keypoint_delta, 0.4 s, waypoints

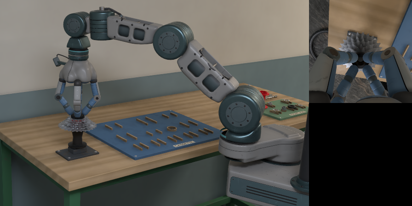R -209 473 1496, 0 100 0, 99 0 10, 22, tips 0 -21 155, 20 0 155, 0 20 155, -20 0 156. Base. Camera 605, 1 28 96, 100 -5 0

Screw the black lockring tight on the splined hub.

R500498500510499459491499539t500493502i506500502m500506502r496500502 B500500500
